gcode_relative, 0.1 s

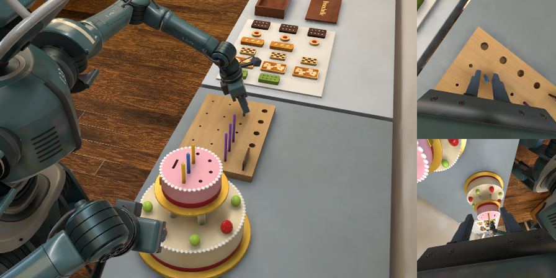R 379 -228 1193, 0 62 -79, -100 0 0, 60. L 463 521 916, 33 10 -94, 30 -96 0, 26. Base. Camera 585 -682 1822, -15 74 -66, 98 20 0

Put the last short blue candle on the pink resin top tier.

G4 P0
